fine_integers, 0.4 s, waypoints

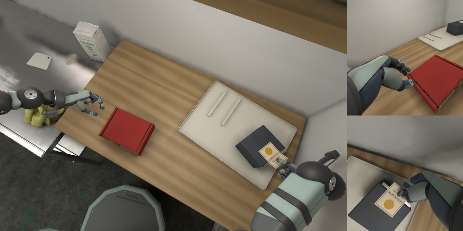R 511 -602 869, 59 42 -69, -45 -54 -71, 0, tips 13 33 104, 21 43 106, 5 43 104, -8 34 50. L 532 77 910, -20 -53 -82, -93 37 -1, 20, tips 13 -23 104, 20 -55 105, 6 -56 105, -8 -34 55. Base. Camera 362 -272 1522, 33 11 -94, 25 -97 -2
51102,-60204,86861,-22264,9090,-5545,0,1285,3341,10444,2071,4269,10551,521,4292,10442,-831,3432,5022,53215,7689,91004,14635,-21614,4620,1972,1265,-2314,10435,1983,-5539,10509,559,-5553,10504,-839,-3374,5548,0,0,0

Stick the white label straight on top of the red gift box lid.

50661,-60159,89829,-22266,9081,-5551,0,1302,4245,10139,1900,3741,10350,496,4067,10274,-830,3532,4779,53207,7671,90967,14627,-21611,4634,1994,1278,-2289,10439,1980,-5530,10517,556,-5535,10517,-839,-3346,5569,9,-21,3
